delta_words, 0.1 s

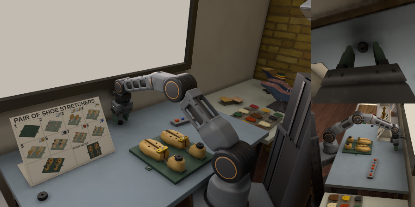R -147 571 1110, -11 98 13, 75 0 67, 50. Base. Camera 600, 2 40 92, 100 -5 0

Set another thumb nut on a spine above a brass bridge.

R down 11 tipaway 0 close 10 B500500500
